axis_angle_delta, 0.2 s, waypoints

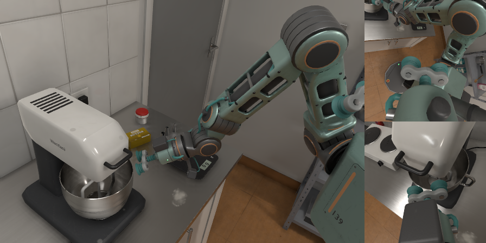R 585 -292 259, 89 -9 -45, -9 -100 2, 40. L 314 -30 615, -6 -68 -73, -89 -29 35, 40. Camera 645 247 785, -24 -78 -57, -97 21 12

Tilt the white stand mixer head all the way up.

right position: 2.4 0.6 -0.6; rotation: -0.08 -0.75 -0.66 9.8
left position: 0.0 0.1 0.0; rotation: -0.97 0.07 0.24 0.1
